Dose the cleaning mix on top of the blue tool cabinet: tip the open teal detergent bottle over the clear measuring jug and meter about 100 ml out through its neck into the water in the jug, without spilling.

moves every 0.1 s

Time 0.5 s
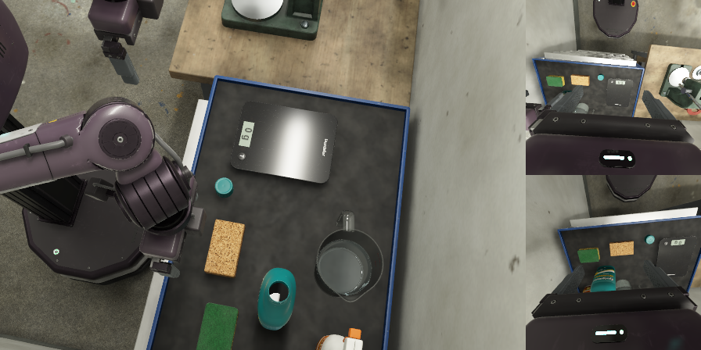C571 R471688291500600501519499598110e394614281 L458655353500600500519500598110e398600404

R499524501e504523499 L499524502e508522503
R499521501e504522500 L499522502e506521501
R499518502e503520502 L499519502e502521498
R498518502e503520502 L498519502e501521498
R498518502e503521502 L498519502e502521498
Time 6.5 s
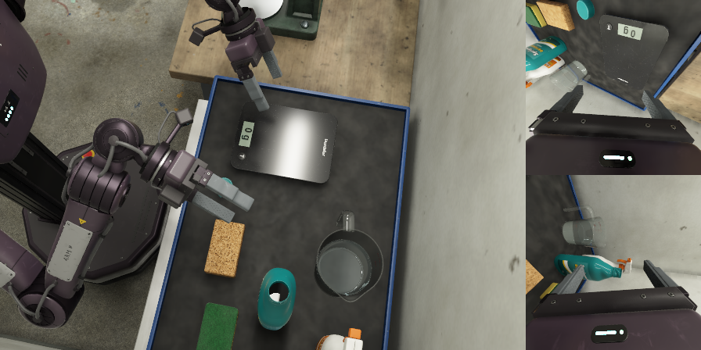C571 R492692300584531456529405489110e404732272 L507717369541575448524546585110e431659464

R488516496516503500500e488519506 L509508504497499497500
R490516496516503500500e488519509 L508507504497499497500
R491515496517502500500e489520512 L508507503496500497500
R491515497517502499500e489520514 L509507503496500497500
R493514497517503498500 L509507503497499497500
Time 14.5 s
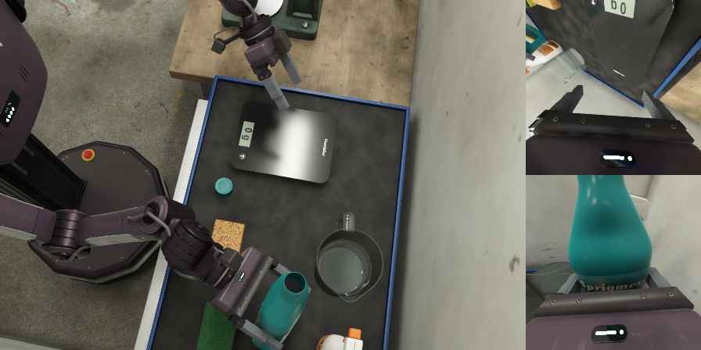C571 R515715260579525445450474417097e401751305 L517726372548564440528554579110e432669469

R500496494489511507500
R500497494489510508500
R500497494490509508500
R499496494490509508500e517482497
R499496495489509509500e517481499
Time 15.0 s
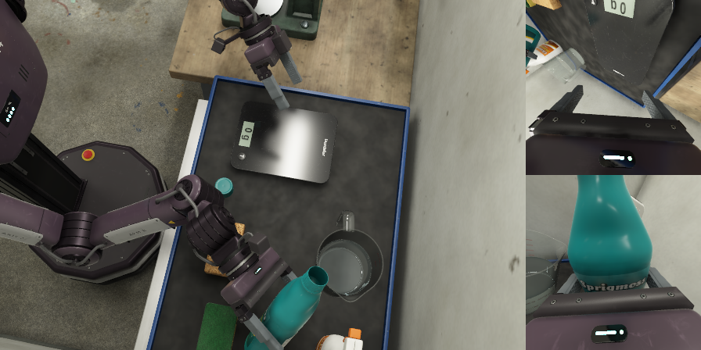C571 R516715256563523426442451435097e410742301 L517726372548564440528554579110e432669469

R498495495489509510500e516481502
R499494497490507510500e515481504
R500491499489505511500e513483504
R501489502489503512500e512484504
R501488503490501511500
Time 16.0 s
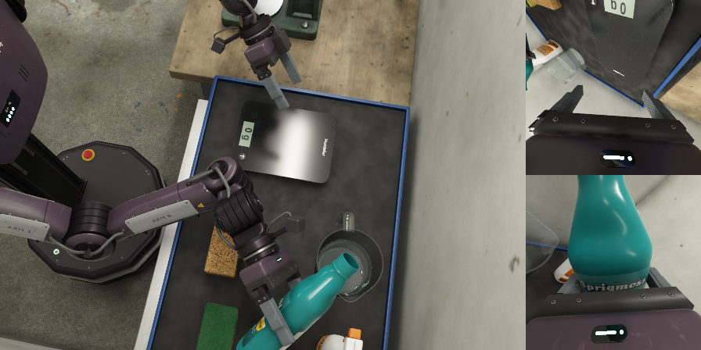C571 R517710255547515413455419462097e419731302 L517726372548564440528554579110e432669469

hold
hold
hold
R496496501
hold
hold
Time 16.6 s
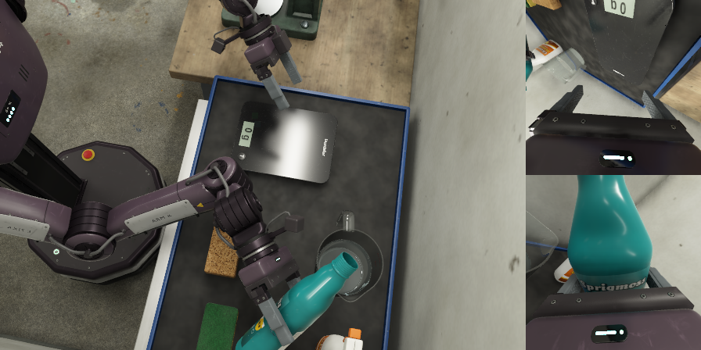C571 R517710256547515413455419462097e419731302 L517726372548564440528554579110e432669469

hold
R497501499496500505500
R496504498492500509500e498503505
R494501497491500510500e498504508
R494495498492499509500e499503508
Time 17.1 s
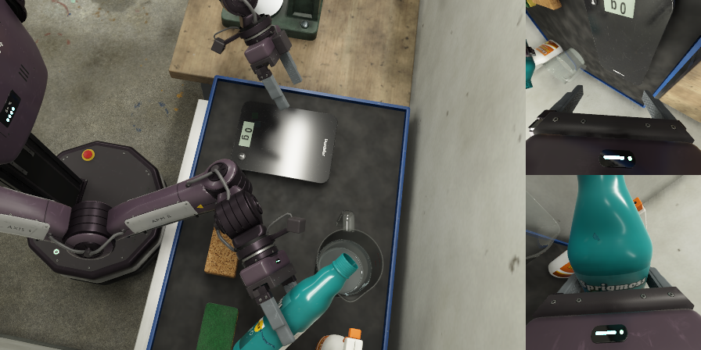C571 R516712255546512412465412469097e418733304 L517726372548564440528554579110e432669469

R494493498492500508500e500501507
R494495498493500508500e500501507
R496496498494500507500e500501506
R497496499496500505500e501499504
Re501498503
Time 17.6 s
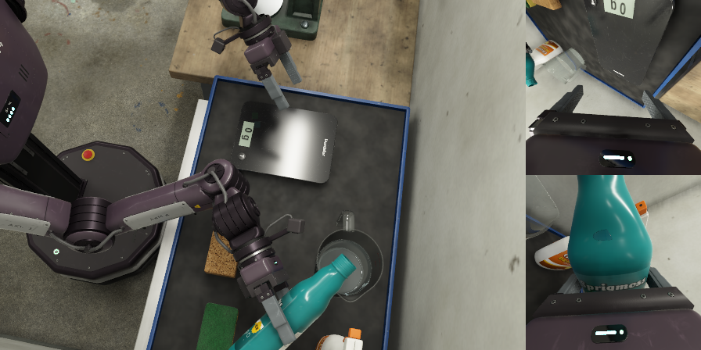C571 R515711254545508411478405480097e417735306 L517726372548564440528554579110e432669469

R497497500499500500500
hold
hold
hold
R497495499496500504500e502497504
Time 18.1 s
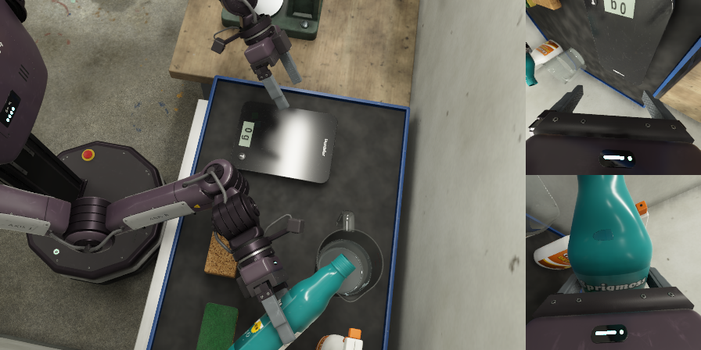C571 R515710254545508411477405480097e416735306 L517726372548564440528554579110e432669469

R497493498493500507500e501498506
R497494499495500505500
hold
hold
hold
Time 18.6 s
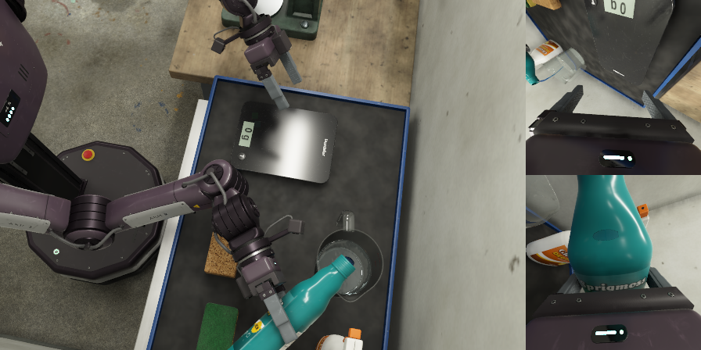C571 R514709253544505410484402487097e416735308 L517726372548564440528554579110e432668469

R497497500498500502500
R497496500497500503500e502498505
hold
R498497501
hold
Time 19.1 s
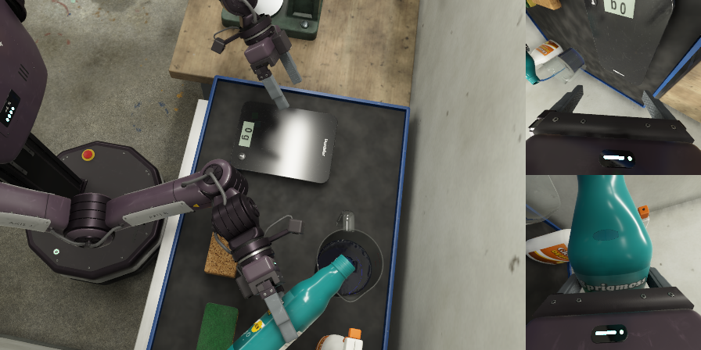C571 R514709253544504410487402489097e416736309 L517726372548564440528554579110e432668469

hold
hold
R498496500499500501500
R498495500498500502500
hold
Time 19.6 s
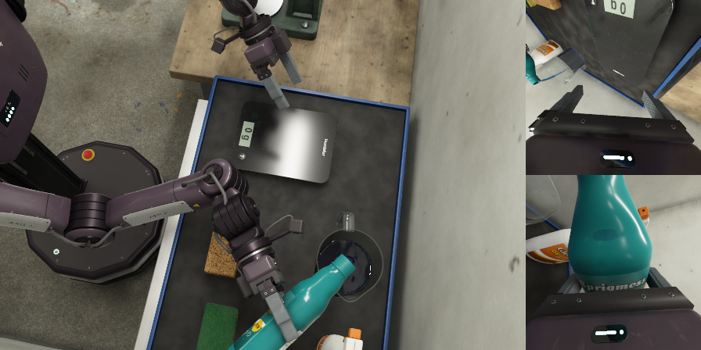C571 R514709253544504410488401490097e416735309 L517726372548564440528554579110e432668469

hold
hold
hold
hold
hold
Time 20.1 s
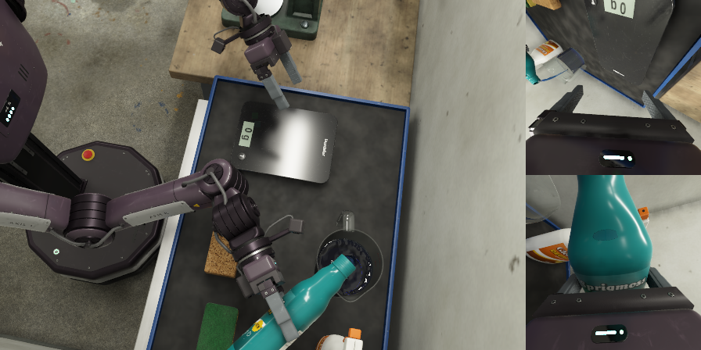C571 R514709253544504410489401490097e416735309 L517726372548564440528554579110e432668469

hold
hold
hold
hold
hold
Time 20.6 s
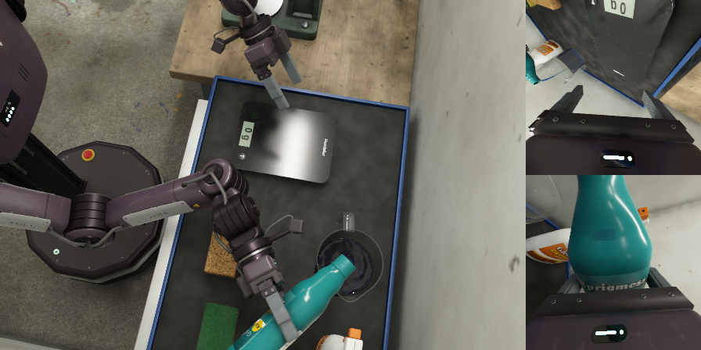C571 R514709253544504410489401490097e416735309 L517726372548564440528554579110e432668469

hold
hold
hold
Re503496492
Re503494483
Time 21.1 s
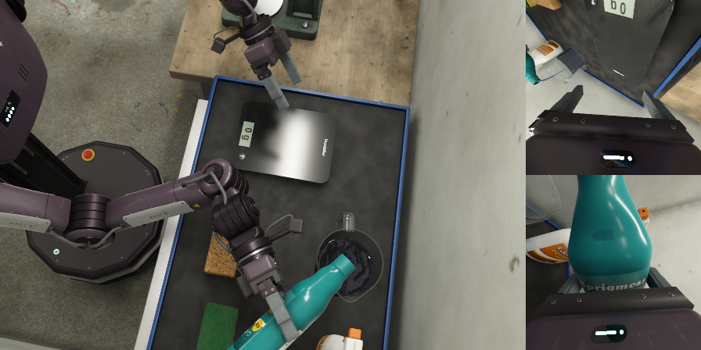C571 R514709253544504410488401490097e416735307 L517726372548564440528554579110e432669469

Re503492481
Re503491482
Re503490482
R497498500501500499500e503490485
R498500500505500495500e502494495
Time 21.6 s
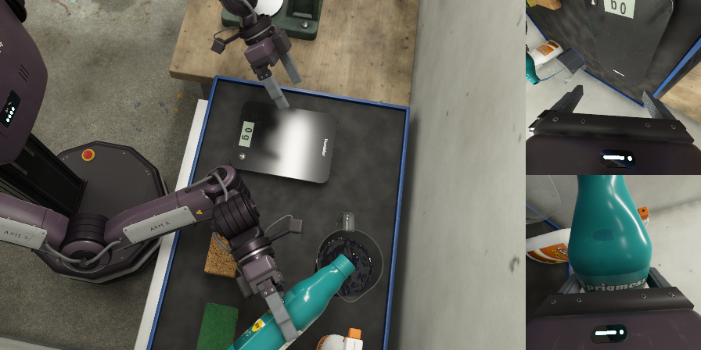C571 R514709253544504410488401489097e417731297 L517726372548564440528554579110e432669469

R499503501508500491500
R500503503510500489500
R501501503510500489500
R501500503507500492500
R501499503505500494500
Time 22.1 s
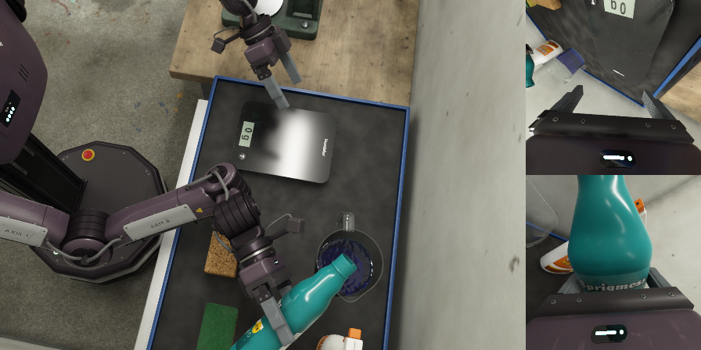C571 R515711254545511412470409473097e417732299 L517726372548564440528554579110e432669469

R501498503506500492500
R501497503508500490500
R499497502509500489500
R497498500510500489500e500500500
R495503498510500488500
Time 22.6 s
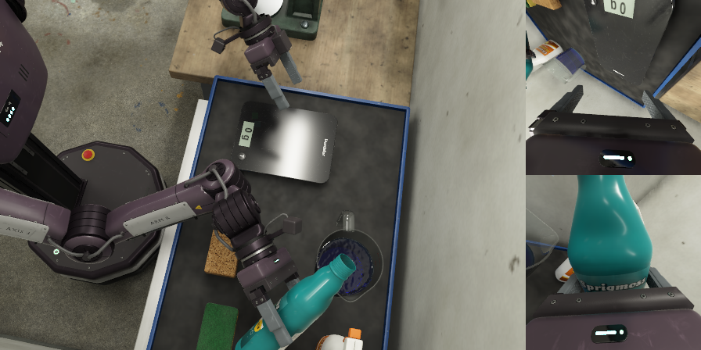C571 R517711255548516414453422459097e418732301 L517726372548564440528554579110e432669469

R494506497511500488500
R495505499510497489500
R496502502510495489500
R497500504510493490500
R498498506509492491500
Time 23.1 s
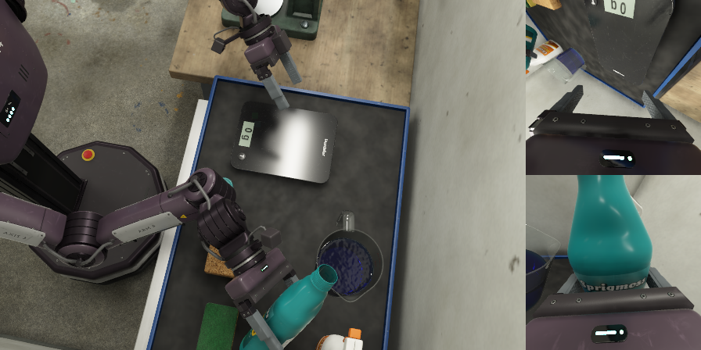C571 R515715255558522422441445441097e412739300 L517726372548564440528554579110e432669469

R497498506509491492500e486514496
R496498506509491492500e485514496
R496498506510491492500e485514500
R496498506510490493500e485514504
R496497507510490493500e486514508
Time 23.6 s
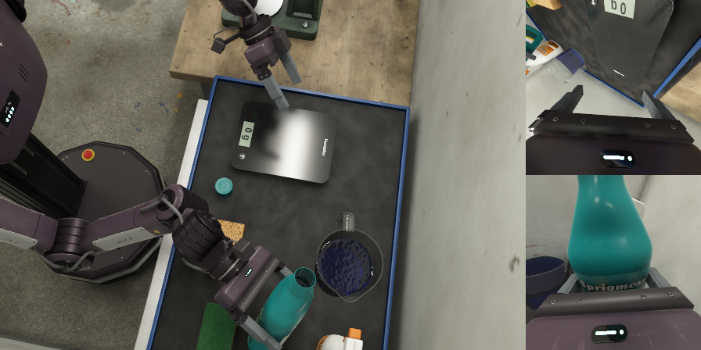C571 R515715259575525439447467422097e403748300 L517726372548564440528554579110e432669469

R496498508510490494500e487513512
R497500509510489495500e488511517
R497502509509489495500e490510522
R498505510509488496500e492508526
R498508510508488496500e495504527
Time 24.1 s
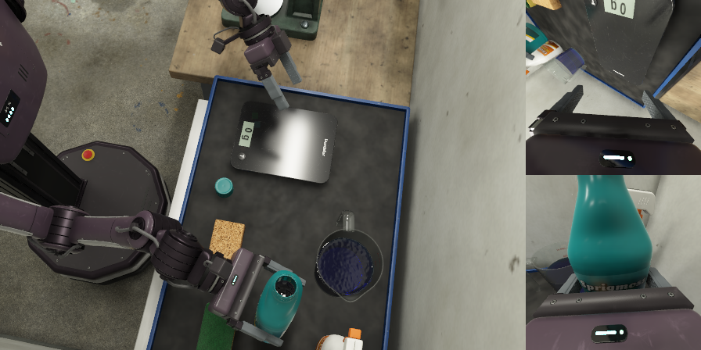C571 R514717263588527461463489408097e397754310 L517726372548564440528554579110e432669469

R498510511507488497500e497501526
R499512511506488498500e499500518
R499514509504490499500e497502505
R498517506502493500500e494504497
R498515503e494504496
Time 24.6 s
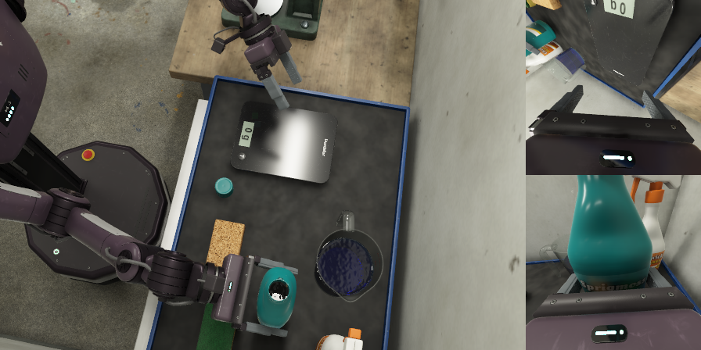C571 R514726268595527481480500402097e394756318 L517726372548564440528554579110e432669469

R498512501e495503498
R499507501e497502499
R499502500e500500499
R498499500e501500499
Re501500499
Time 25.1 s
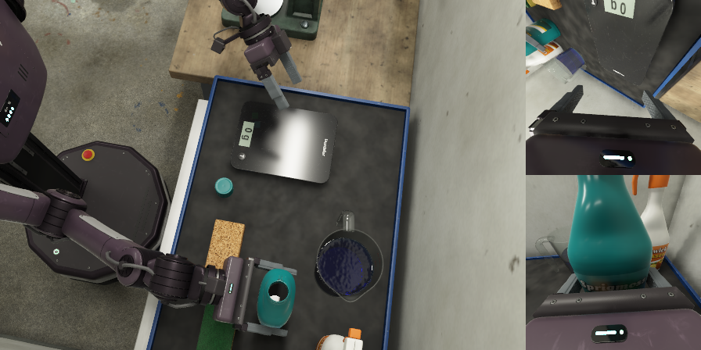C571 R514730268595526482481500402097e392757318 L517726372548564440528554579110e432669469

R498499500500500500500
hold
hold
hold
hold
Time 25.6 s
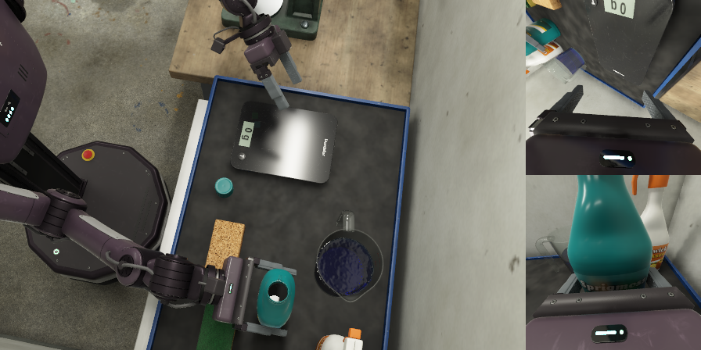C571 R514730268595526482481500402097e392757318 L517726372548564440528554579110e432669469

hold
hold
hold
hold
hold
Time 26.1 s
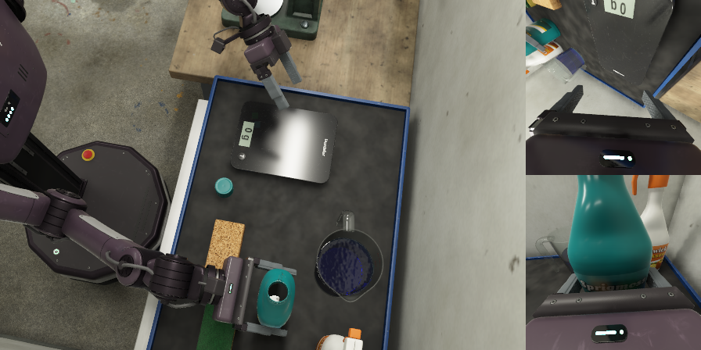C571 R514730268595526482481500402097e392757318 L517726372548564440528554579110e432669469

hold
hold
hold
hold
hold
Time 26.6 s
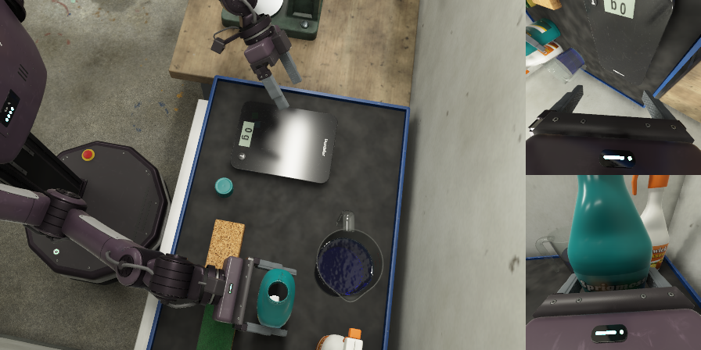C571 R514730268595526482481500402097e392757318 L517726372548564440528554579110e432669469

hold
hold
hold
hold
hold
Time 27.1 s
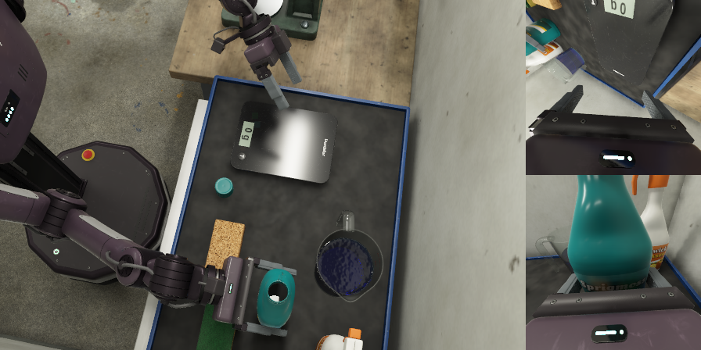C571 R514730268595526482481500402097e392757318 L517726372548564440528554579110e432669469

hold
hold
R498498500
hold
hold
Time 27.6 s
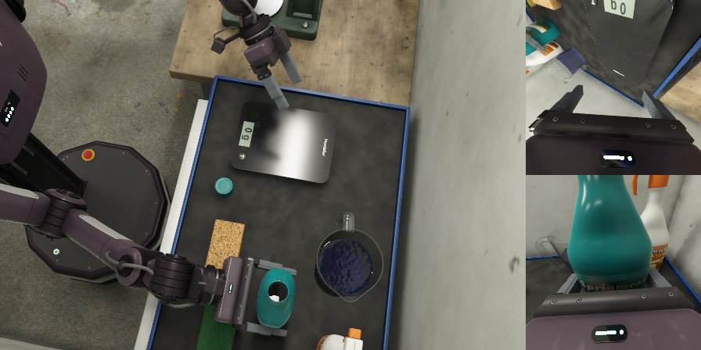C571 R514730268595526482481500402097e392757318 L517726372548564440528554579110e432669469

hold
R499499500500500500514
hold
hold
L499499500
